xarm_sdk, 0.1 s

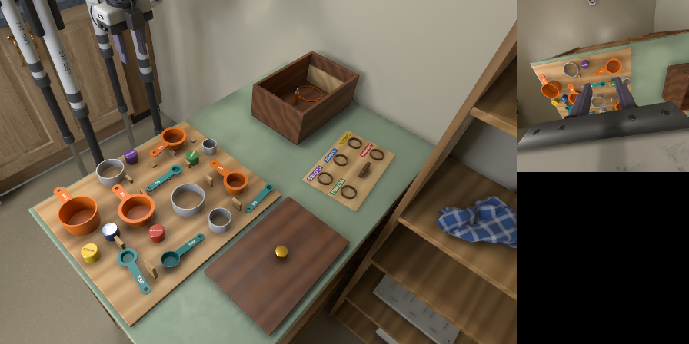R 566 -165 304, -1 1 -100, 1 100 1, 41. Base. Camera 1244 -590 770, -37 54 -76, 78 62 7
arm.set_servo_cartesian([566.3, -164.5, 303.7, 179.7, -0.3, 179.2])
arm.set_gripper_position(319)
base.move(0.0, 0.0, 0.0)

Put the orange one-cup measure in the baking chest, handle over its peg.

arm.set_servo_cartesian([574.3, -224.9, 278.7, 180.2, 0.1, 178.7])
arm.set_gripper_position(286)
